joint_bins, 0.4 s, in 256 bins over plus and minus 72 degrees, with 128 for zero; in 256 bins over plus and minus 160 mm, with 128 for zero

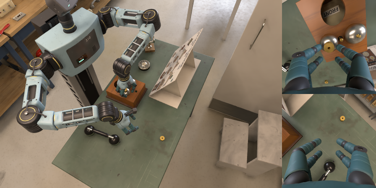R joints 94 49 -93 98 -85 65 -97, 546 -137 1004, 24 35 -91, 83 -56 0, 36, tips 19 -26 131, 19 26 131, -19 26 131, -19 -27 131. L joints 101 21 -101 109 -82 80 166, 382 11 974, 0 0 -100, 18 98 0, 34, tips 19 25 131, 19 -25 131, -19 -24 131, -19 24 131. Torso joints 709. Base. Camera 877 -399 1953, -36 39 -85, 78 62 -5

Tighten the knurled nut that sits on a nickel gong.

128 128 128 128 128 128 128 83 128 128 128 128 128 128 128 128 128 128 128 128 128 129 128 129 127 128 127 51 128 125 128 128 133 128 128 132 128 128 124 128 128 128 128 128
